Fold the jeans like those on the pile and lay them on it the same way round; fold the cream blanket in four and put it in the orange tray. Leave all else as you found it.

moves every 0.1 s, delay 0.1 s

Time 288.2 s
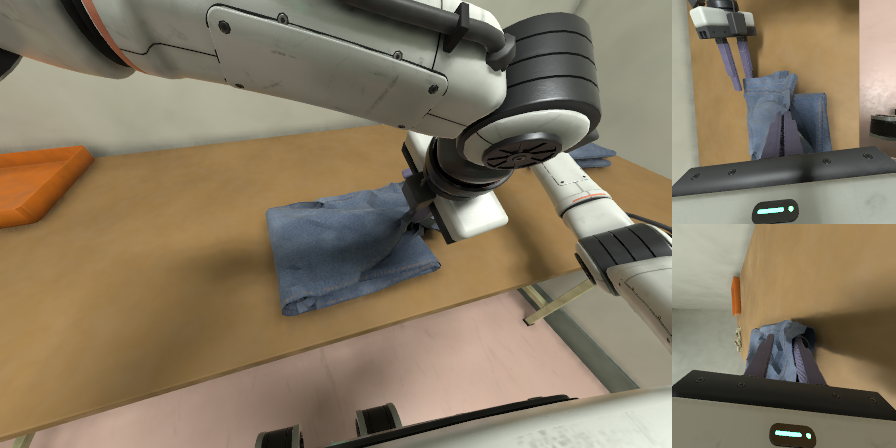C546 R554585367412547504547588495038e612566289 L541569320514584552533546418003e458497278 E490546

R534492491502509500500 L497501503
R532493486502508500507 L498501503
R528495481 L498501503
R524497478501499501507 L498500503
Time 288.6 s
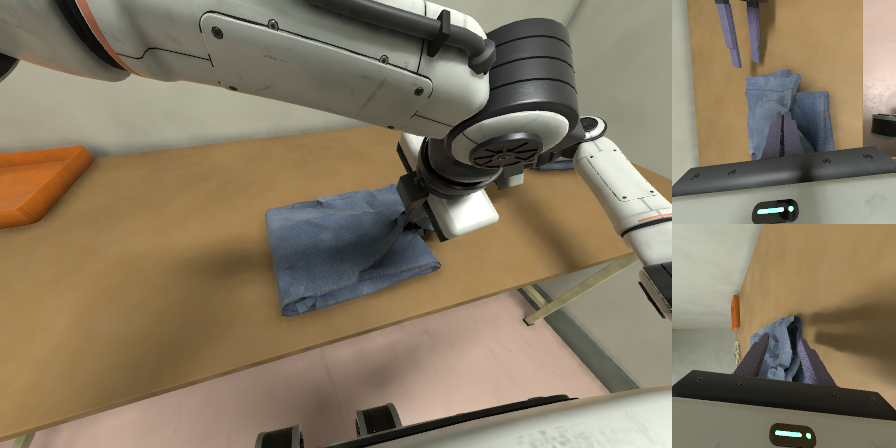C546 R568582362414547517547588492055e624565276 L540570321514584552533546418003e457497279 E490546

R522499475501495502500 L499500502
R520500471500492502506 L499501502
R518500470500492502500
R515500472500493502500 L499500501
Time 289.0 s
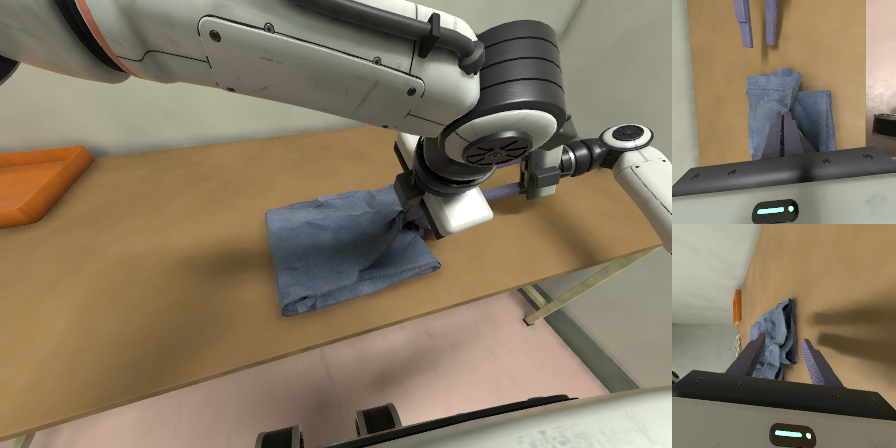C546 R577581352412546512545589495067e628564271 L539570322514584553533546418003e457498279 E490546

R510501476499494501500
R506501482499496500500 L500500501
R503500491500498500500
R501500497500499500503
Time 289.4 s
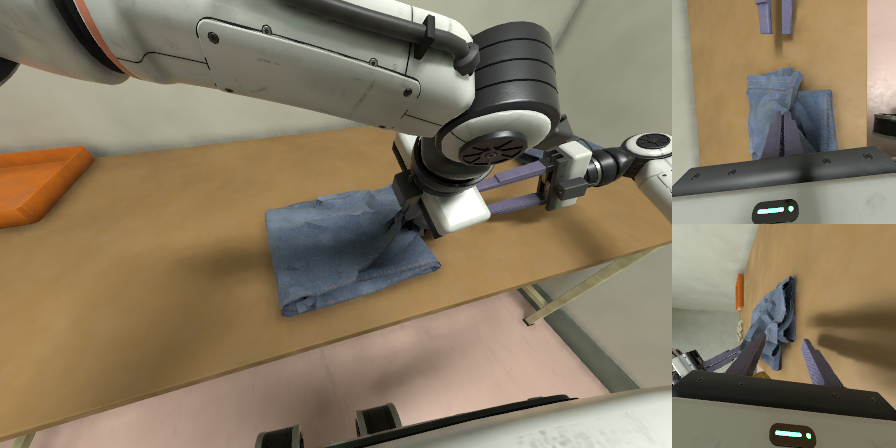C546 R582581342410544505544590499067e632563265 L539570323514584552533546418003e457498279 E490546

hold
hold
hold
hold
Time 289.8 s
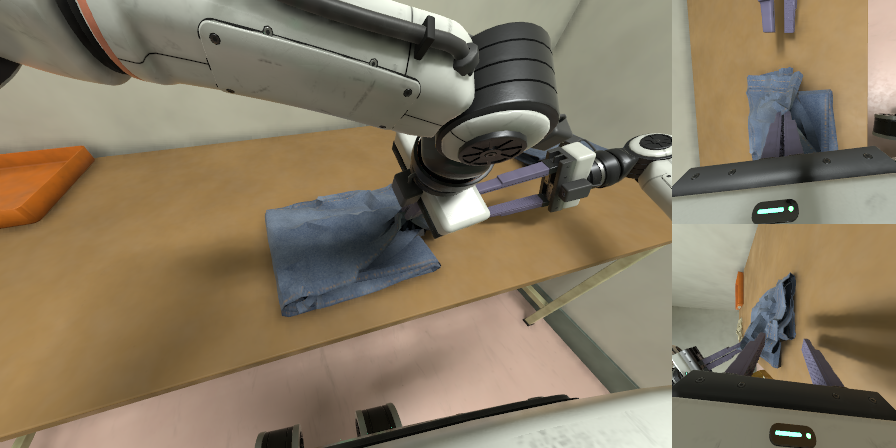C546 R582581341410544504544590499071e632563265 L539570323514584553533546418003e457498279 E490546

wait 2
R496500501500499502504 L499498499501500498500
R491500501500498504512 L498495499501500496500
R487500501500496505500 L497493499502500493500
R485499501500495506508 L497492499502500492500
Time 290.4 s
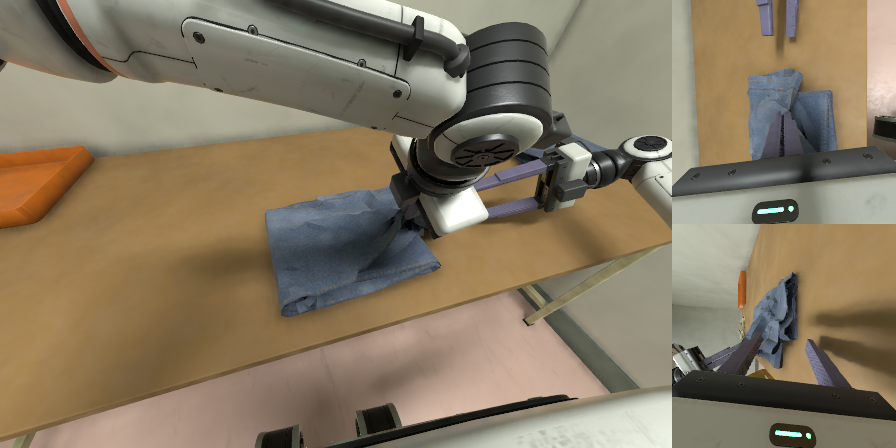C546 R579581342409541502541591500082e630565267 L538569323517583554535546418003e453497279 E490546

R483499502499495507500 L497491499502500491500
R484499502499496507506 L497490499502500491500
R485500502500496506500 L497491498502500492500
R486500501500496505503 L497492498502500493500e485497497
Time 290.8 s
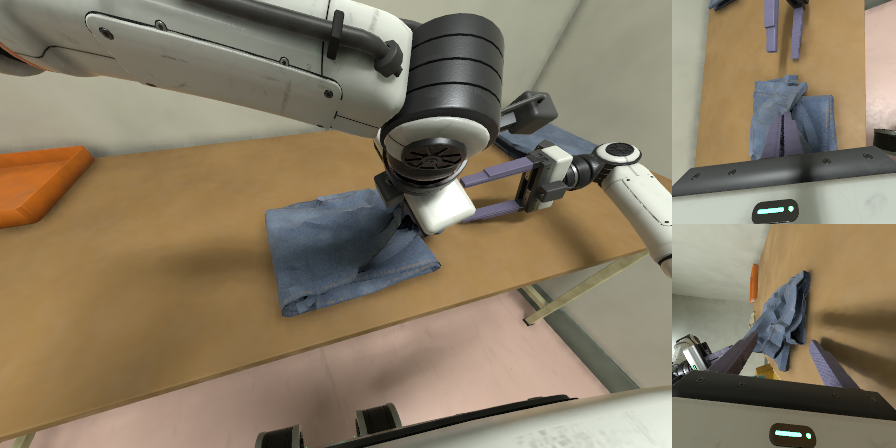C546 R572581342405531495531595502096e625569272 L537565322527578556541543420003e444496279 E490546

R489500501500497504500 L498494499502500494500e488497497
R493499501500498503500 L499496499501501496500
L499498499
L500499500500500499500
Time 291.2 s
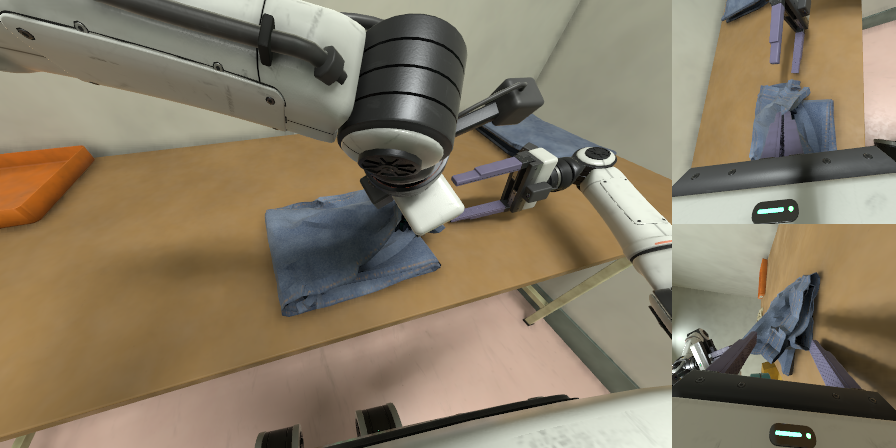C546 R568581343404526491526597503099e622571275 L536562321533575558544542421003e440496278 E490546

R500500500
hold
hold
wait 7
R496500499
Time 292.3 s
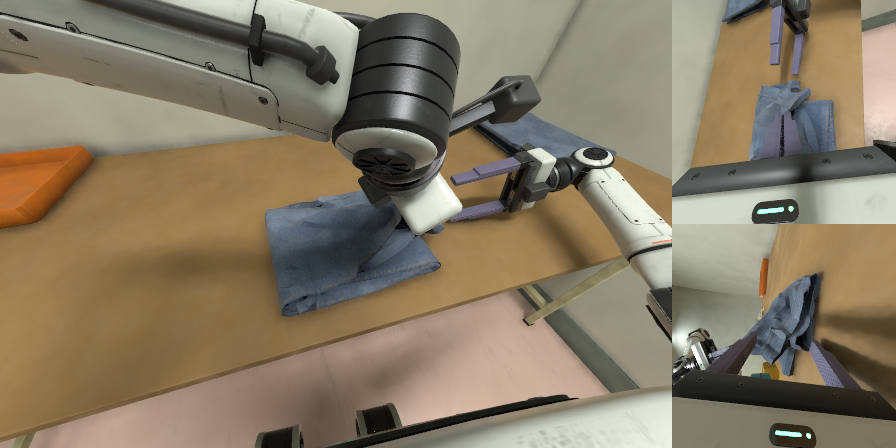C546 R568581343404526491526597503099e622571275 L536562321534574558544542421003e440496278 E490546

R492500499e502499498
R489500499
R487499498
R486499497
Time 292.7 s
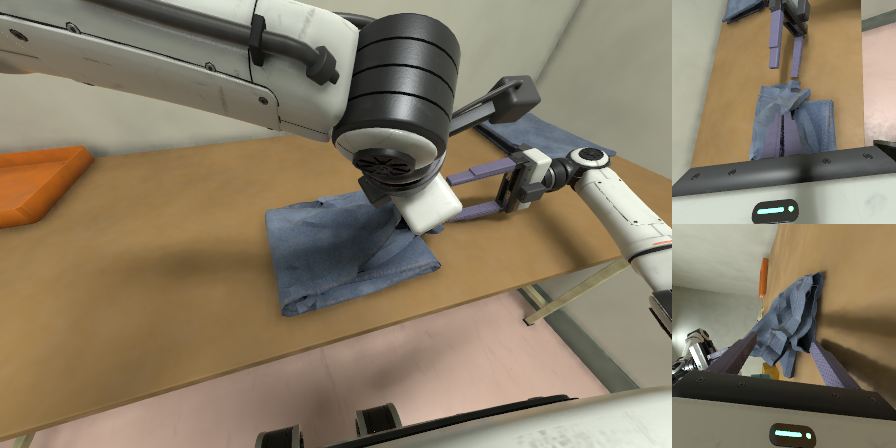C546 R565581342404526491526597503099e623572274 L536563321534574558544542421003e440496278 E490546

R487498497
R487495496
R487492496
R490492495
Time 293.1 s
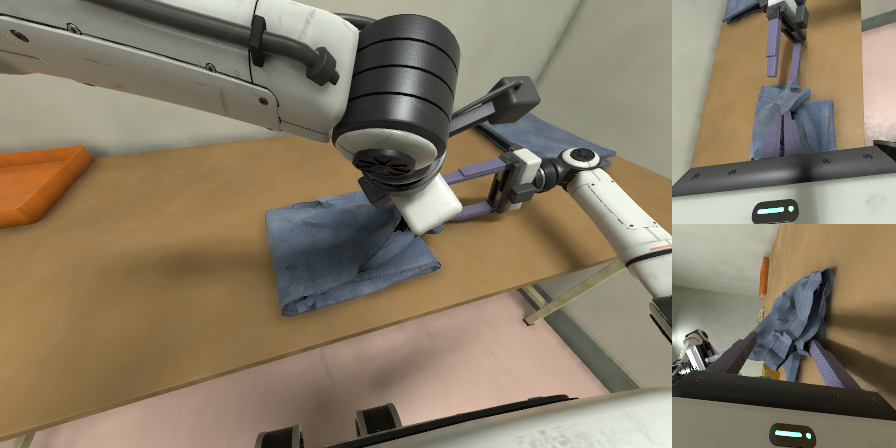C546 R559579341404526491526597503099e623572272 L536563321534574558544542421003e440496278 E490546

R494494493
R497494490
R500495486
R502496485
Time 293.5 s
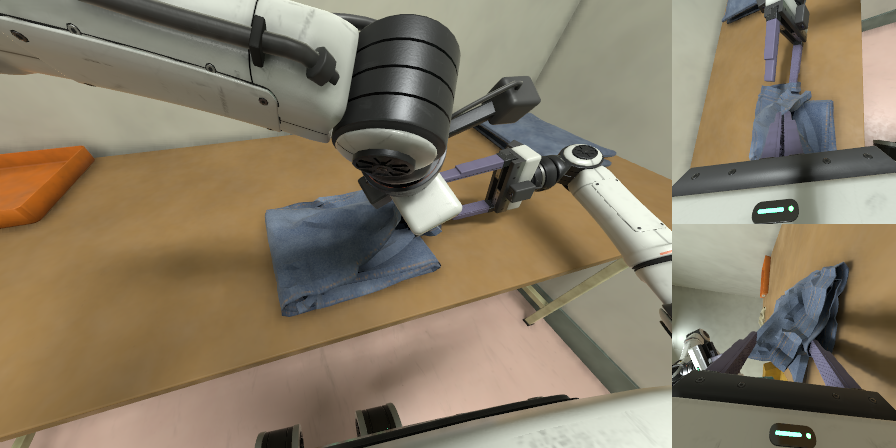C546 R556576337404526491526597503099e626572268 L536563321534574558544541421003e440496278 E490546

R503497485
R504498487
R504498489
R503499491
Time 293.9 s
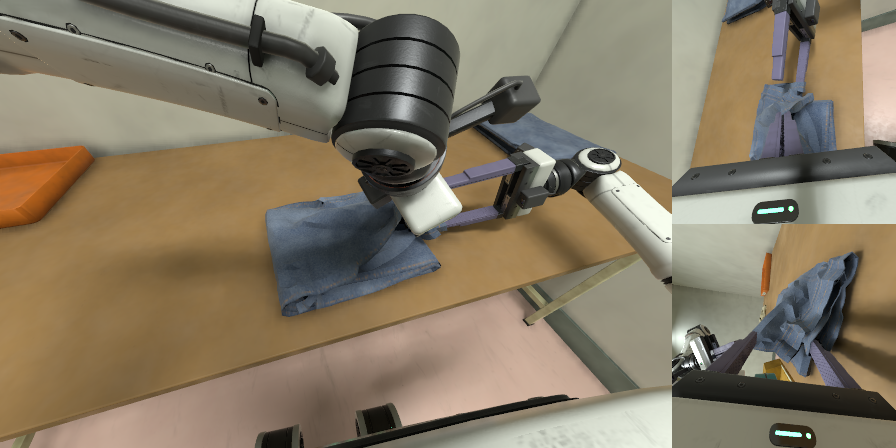C546 R557575331404526492526597503099e630570263 L536563321534574558544541421003e440496278 E490546

R501500493
R501499496
hold
hold
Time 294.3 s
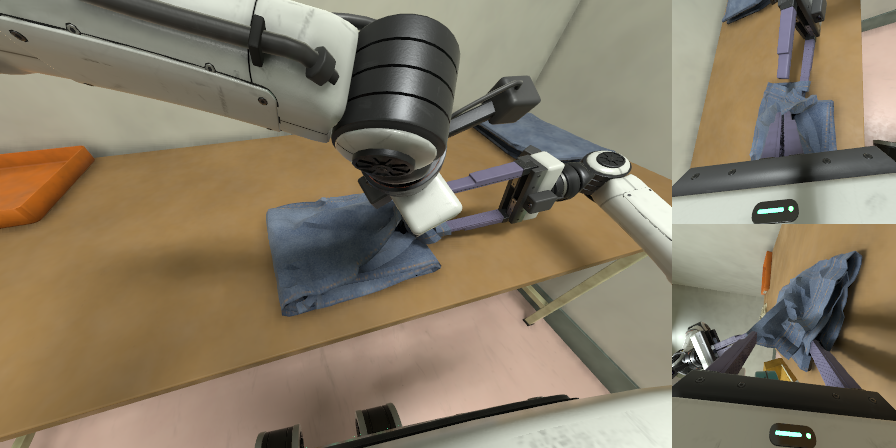C546 R558575329404526492526597503099e631570261 L536563321534574558544541421003e440496278 E490546

hold
hold
R500504500 L503501504
R499507499 L506502508
R499508499 L506505509
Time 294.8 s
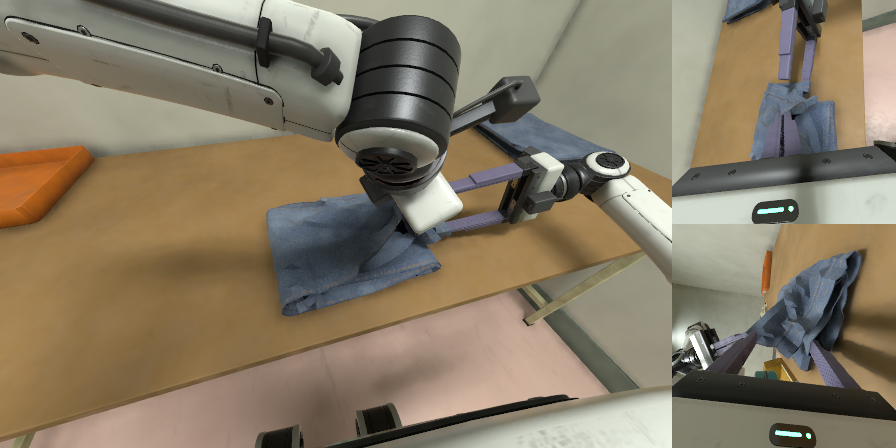C546 R558577329404526491526597503099e630571261 L537563323534575558544541421003e442496279 E490546

R499506499 L505507508501500500500
R499504499 L501510506
R499503499 L498514503
Re502497500 L495516501
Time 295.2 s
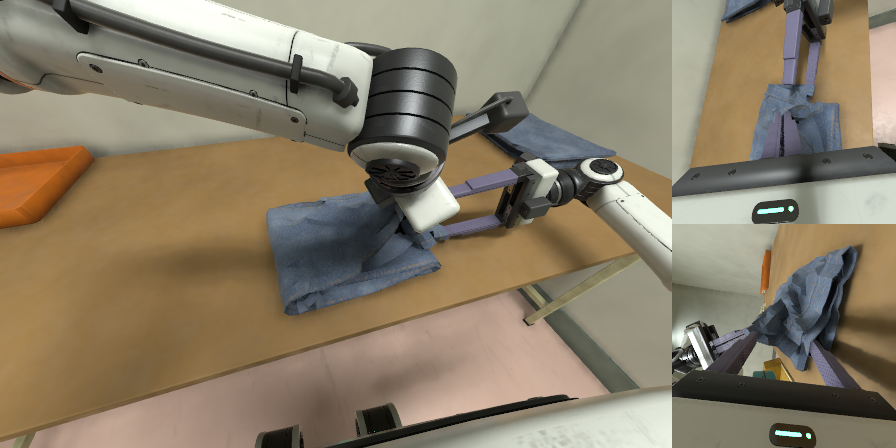C546 R557579328404526491526597503099e630571260 L538568326533574558544542421003e443499281 E490546

R500501499 L495517500
R500500499 L495517499
L496517499e499505503
L497515500e500504502
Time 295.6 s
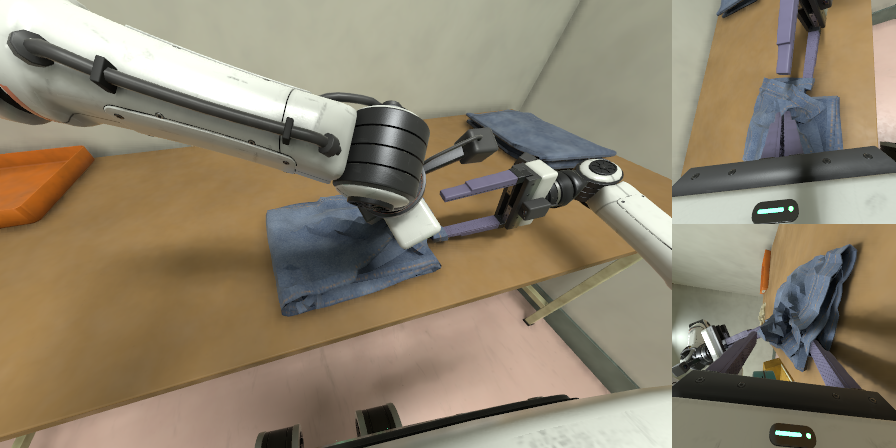C546 R557579328404526491526597503099e631570260 L536575326534574558544542421003e442502282 E490546

L498514499e501504502
L498511499
L499507500
L499504500
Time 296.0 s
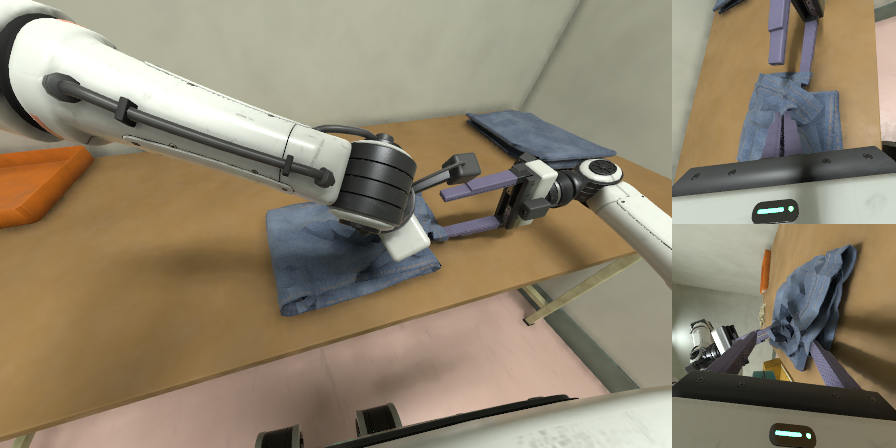C546 R557579328404526491526597503099e631570260 L535580325534574558544542421003e442504283 E490546

hold
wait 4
L500499501
hold
hold
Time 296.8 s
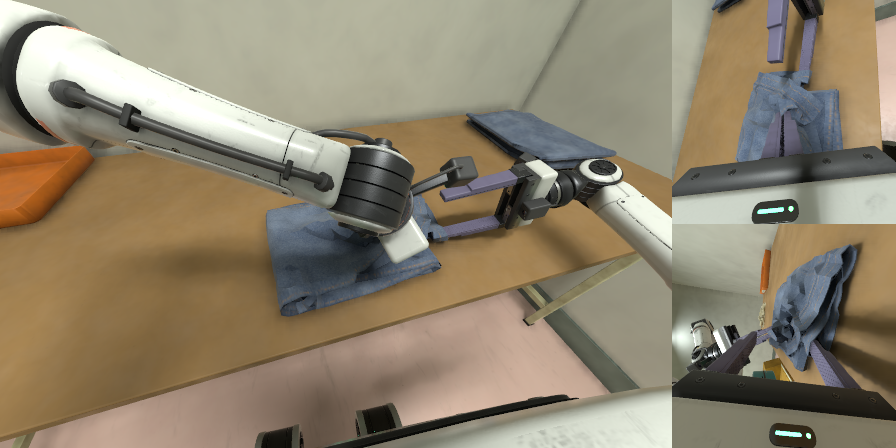C546 R557579328404526491526597503099e631570260 L535580326534574558544542421003e442504283 E490546

hold
R504501501 L501496500
R509502502 L502491500
R514502503 L502486500
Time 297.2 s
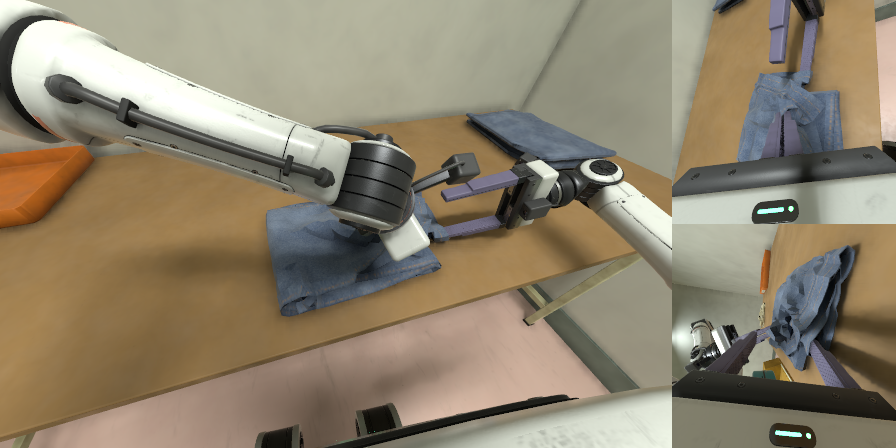C546 R559579329404526491526597503099e631570260 L535578326534574558544542421003e442503283 E490546

R518501504 L502483499
R520500505 L503480499500500497500
R520498504 L504479500501500494500
R519497502 L504479500502500492500
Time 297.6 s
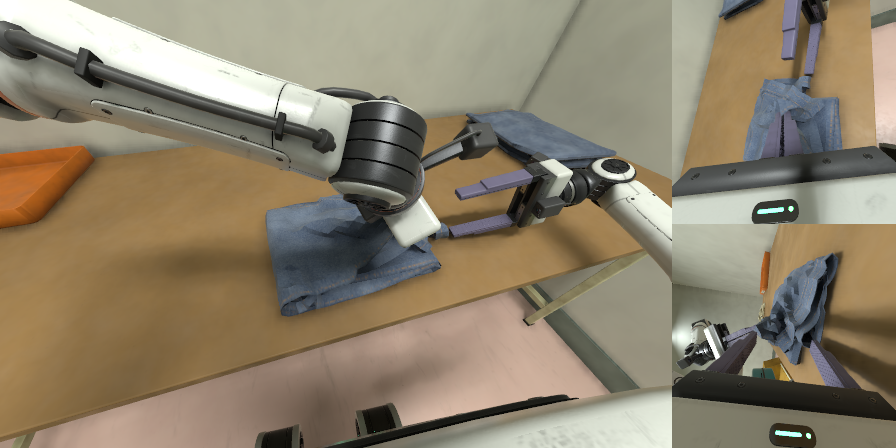C546 R567579330404526491526597503099e631569261 L536570325536572559546541421003e440501281 E490546

R518495500500500500497 L504481500503500492500e489495496
R513493497500501502500 L503483500502500494500
R506491494499503504492 L502486500501500496500
R500491491499503504500 L502489500
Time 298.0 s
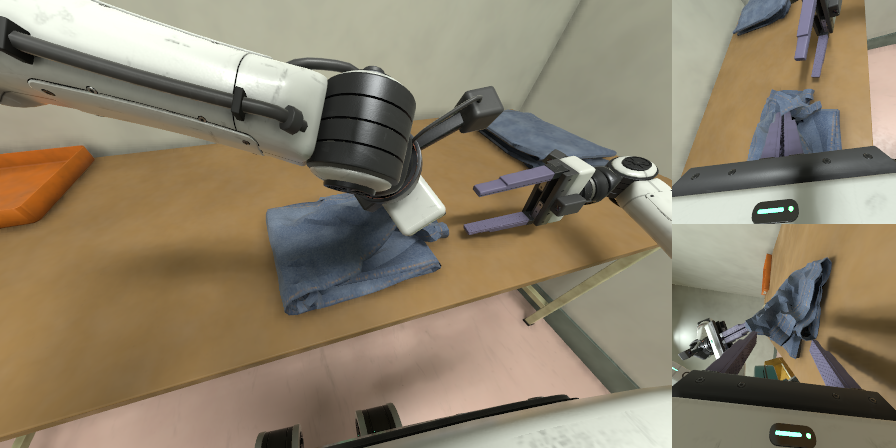C546 R573576329403523493523597502093e632567259 L538562325543567561550538422003e436499280 E490546

R497490488500503504497 L501492500
R496491489500503504500 L501495500
R497494491500502503500 L501497500
R498497495
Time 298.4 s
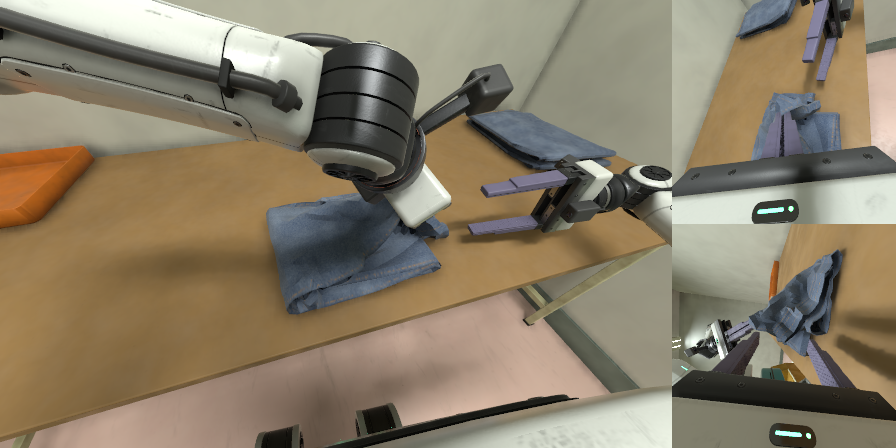C546 R572573325402518498518598501090e635566252 L538560325543567561550538422003e436498279 E490546

hold
hold
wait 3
R501500499
hold
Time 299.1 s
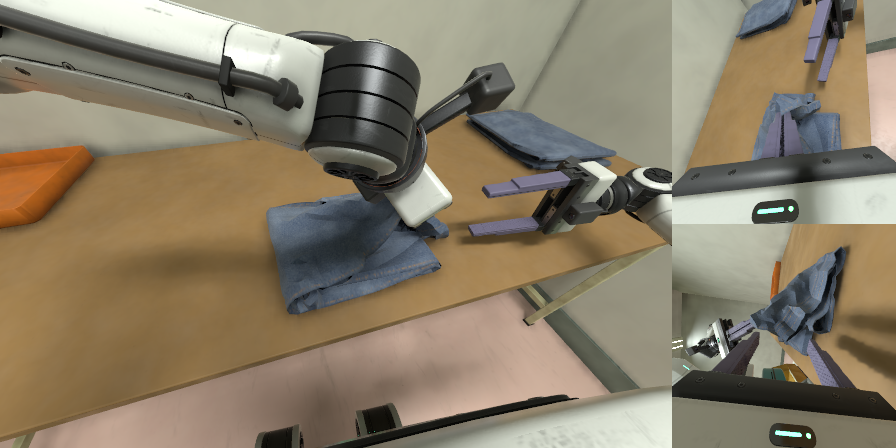C546 R571572324402518497518598501090e636566251 L538560325543567561550538422003e436498279 E490546

R500501499
hold
hold
R496502497500502500497e499507492
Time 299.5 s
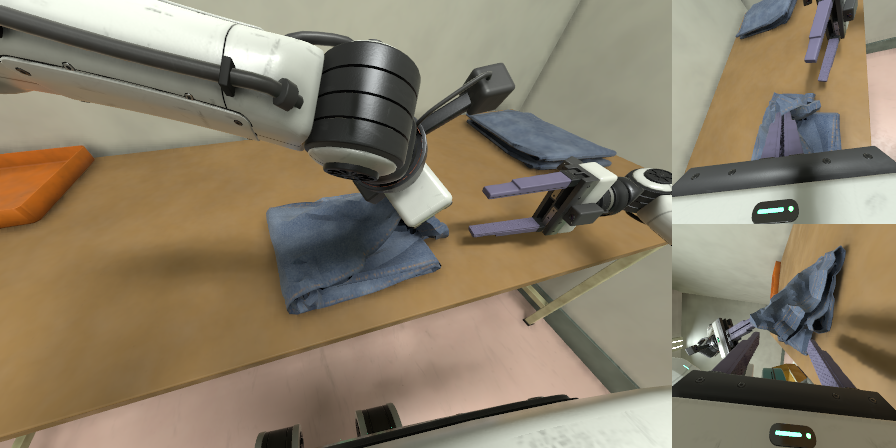C546 R571573324402518497518598501090e636566251 L538560325543567561550538422003e436498279 E490546

R492503494500505500492e498512484
R489505491500507501500e499512476
R486506490500508500486e499511473
R484506491499508500500
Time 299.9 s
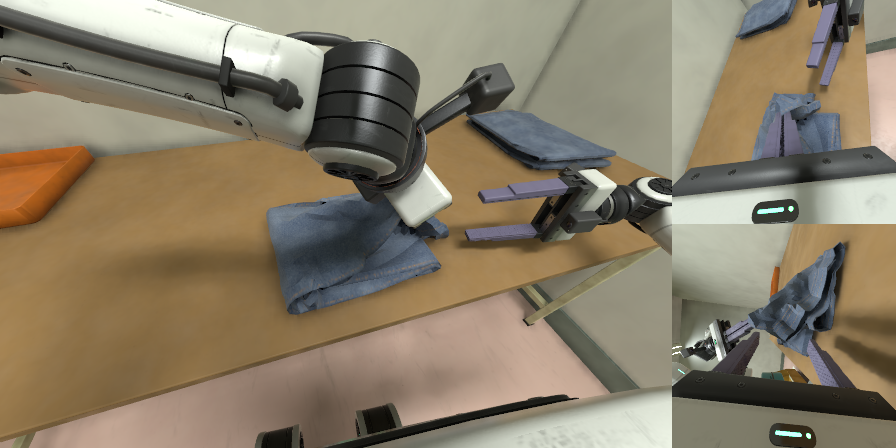C546 R568575321402517505517598499087e635571241 L538560325543567561550538422003e436498279 E490546

R483504493500508500496
R483503494500507500500
R483502495500506501500
R482502497
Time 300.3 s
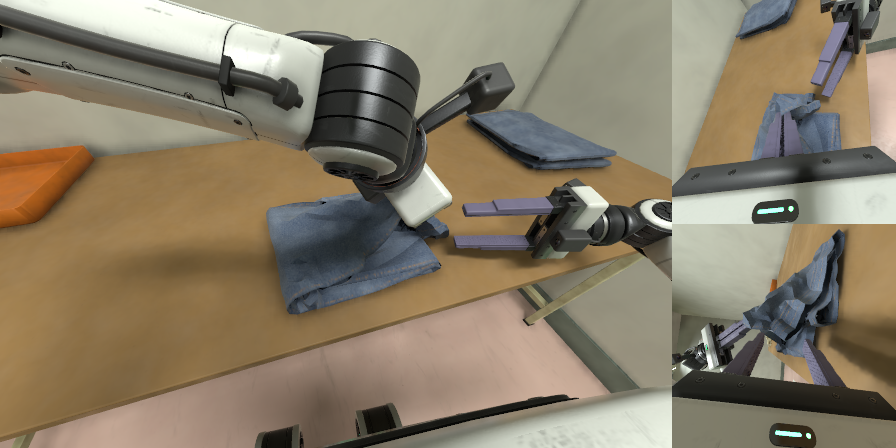C546 R560576318403518516518598497072e633576232 L538560325543567561550538422003e436498279 E490546

R481502499500501500500
R481501501
R481501503
R481501504e502496509
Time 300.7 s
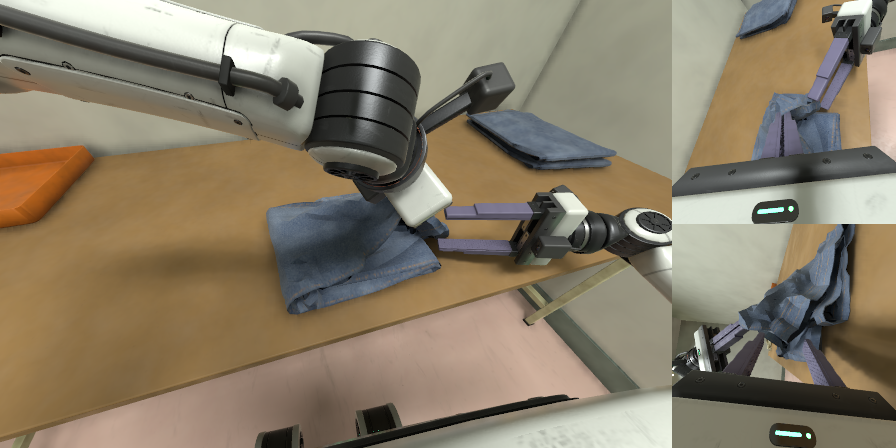C546 R553577318403517518517598497072e632577233 L538560325543567561550538422003e436498279 E490546

R483500505
R487500505
R491500504
R495500502
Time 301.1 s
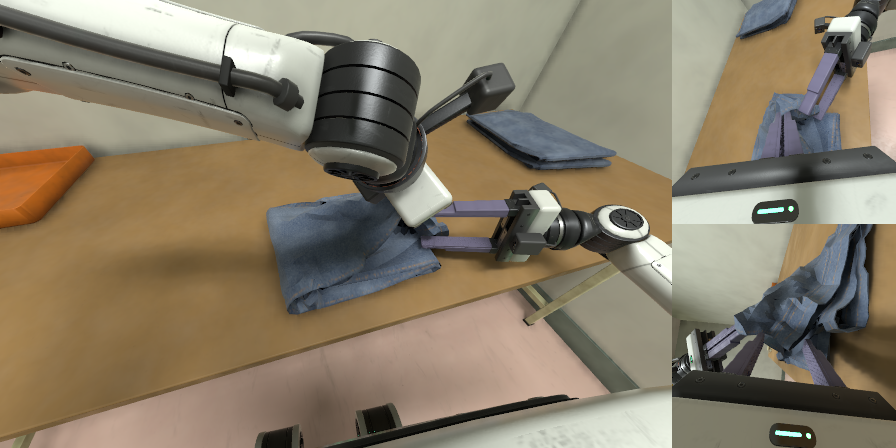C546 R545577320403517518517598497072e633576237 L538560325543567561550538422003e436498279 E490546

hold
hold
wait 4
R500500501500500500490 L500501501
R500501501500500500490 L500502501
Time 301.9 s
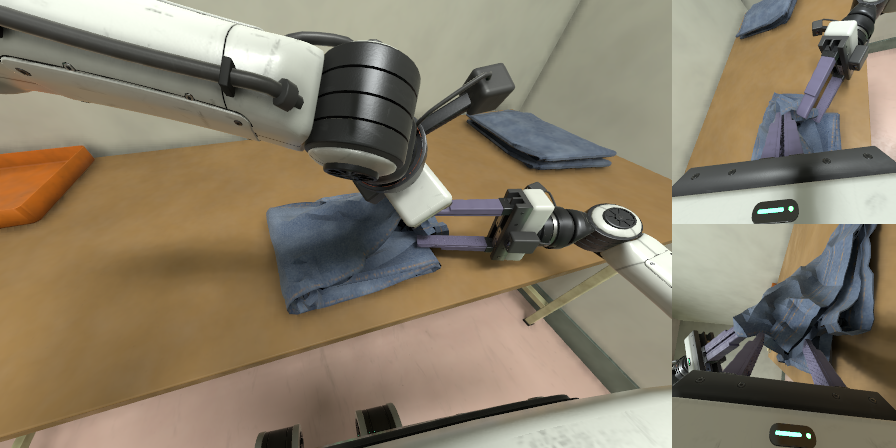C546 R544577320403517518517598497072e633576237 L538560325543567561550538422003e436498279 E490546

R500501501500500500490 L500503501
R500500501 L500503500
R500500502500500500490 L500503500
R500501502500500500490 L500503501
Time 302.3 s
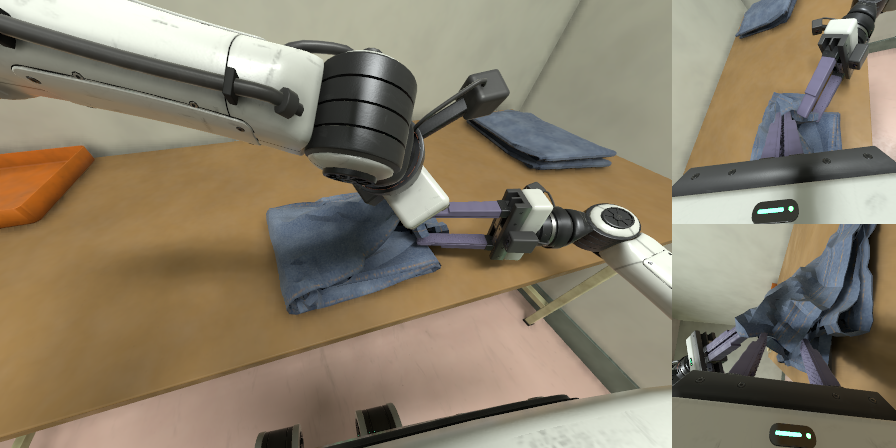C546 R544577321403517518517598497062e633576238 L538561326543567561550538422003e436499280 E490546

R500501501500500500490 L500503501
R500500501500500500490 L500503501
R500500501500500500460 L500503500
R500500501500500500460 L500503501
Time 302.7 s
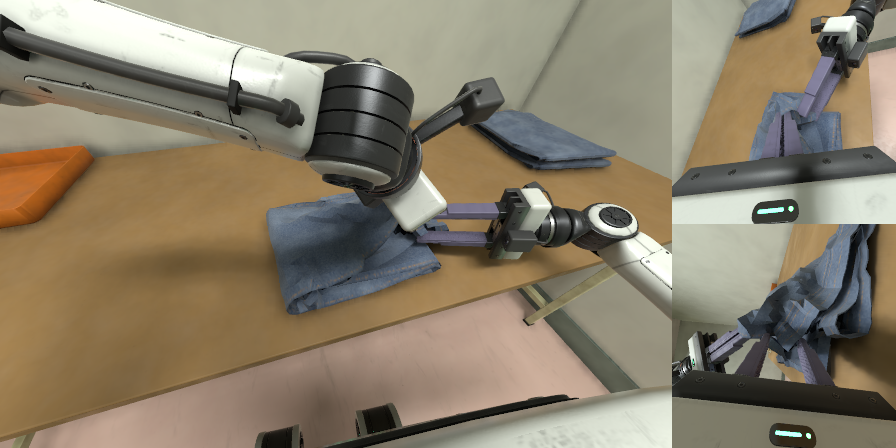C546 R544577322403517518517598497052e633576239 L538563326543567561550538422003e436500280 E490546

R501500501500500500460
R501500500500500500479
R500500500
hold
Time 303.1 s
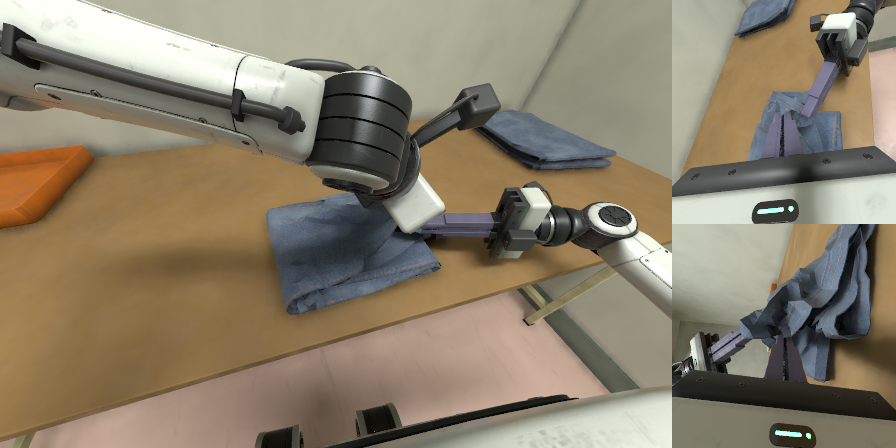C546 R544578322403517518517598497003e633576239 L538563326543567561550538422003e436500280 E490546

L500500500
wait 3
R503500501 L501502500
R507500502 L502504500
R511500504 L502507499
R512500505 L502508499
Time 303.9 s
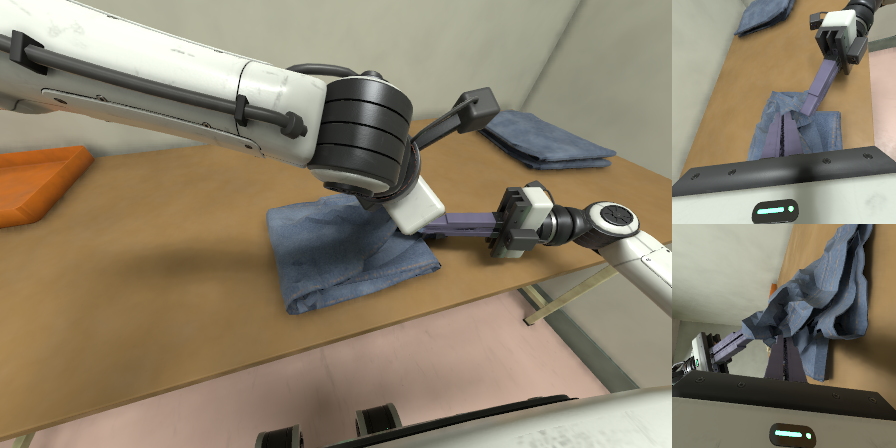C546 R546578322403517518517598497003e633576239 L538564326543567561550538422003e437500281 E490546

R512500504 L503508499
R511500504 L503507500
R509500504 L502506500
R506500502 L501504500
